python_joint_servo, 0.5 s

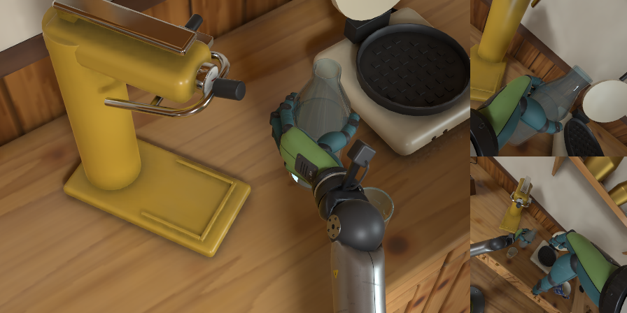R joints 119 23 -69 96 90 -97 56, 462 0 505, 0 0 -100, 93 36 0, 96, tips 15 -12 123, 21 106 124, 4 106 125, -13 107 122, -28 104 102. L joints 23 12 -20 96 -6 -37 106, 700 117 147, 69 -69 -24, -71 -71 0, 77, tips 15 0 124, 21 -92 125, 4 -92 125, -12 -91 121, -28 -92 108. Camera 99 510 1042, 53 -22 -82, -40 -92 -1
right.servo_j([2.075, 0.394, -1.204, 1.678, 1.569, -1.696, 0.973])
right.gripper.move(0.096)
right.move_thumb(0.015, -0.012, 0.123)
right.move_index(0.021, 0.106, 0.124)
right.move_middle(0.004, 0.106, 0.125)
right.move_ring(-0.013, 0.107, 0.122)
right.move_little(-0.028, 0.104, 0.102)
left.servo_j([0.398, 0.218, -0.355, 1.672, -0.103, -0.648, 1.850])
left.gripper.move(0.077)
left.move_thumb(0.015, 0.000, 0.124)
left.move_index(0.021, -0.092, 0.125)
left.move_middle(0.004, -0.092, 0.125)
left.move_ring(-0.012, -0.091, 0.121)
left.move_little(-0.028, -0.092, 0.108)

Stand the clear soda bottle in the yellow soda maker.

left.servo_j([0.397, 0.218, -0.355, 1.673, -0.102, -0.648, 1.850])
left.gripper.move(0.058)
left.move_thumb(0.019, -0.051, 0.115)
left.move_index(0.020, -0.067, 0.124)
left.move_middle(0.004, -0.080, 0.124)
left.move_ring(-0.012, -0.085, 0.121)
left.move_little(-0.027, -0.088, 0.109)
